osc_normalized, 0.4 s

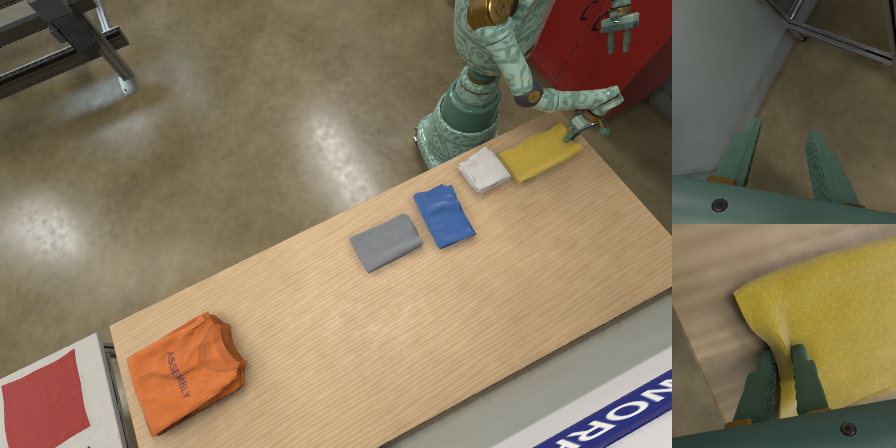R 463 -76 817, -5 -23 -97, -33 -91 24, 16. L 381 303 925, 61 -36 -71, -77 -2 -64, 40. Base. Camera 485 -1249 2189, -31 20 -93, 71 69 -9

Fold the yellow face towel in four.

[-0.013, -0.027, 0.003, -0.071, 0.028, 0.000, 0.85, 0.000, 0.000, 0.000, 0.000, 0.000, 0.000, 0.27, 0.000, 0.000, 0.000]
